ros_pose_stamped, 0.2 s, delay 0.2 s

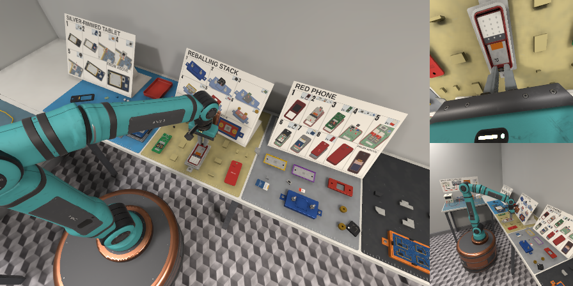R 517 -126 41, 0 0 -100, -21 98 0, 13. Camera 108 -433 780, 49 29 -82, 58 -81 6
pose: {position: {x: 0.5174, y: -0.1264, z: 0.0413}, orientation: {x: 0.104, y: -0.995, z: 0.000, w: 0.000}}
gripper: {position: 0.0133}

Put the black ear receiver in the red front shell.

pose: {position: {x: 0.5192, y: -0.1250, z: 0.0382}, orientation: {x: 0.104, y: -0.995, z: -0.001, w: 0.000}}
gripper: {position: 0.0102}
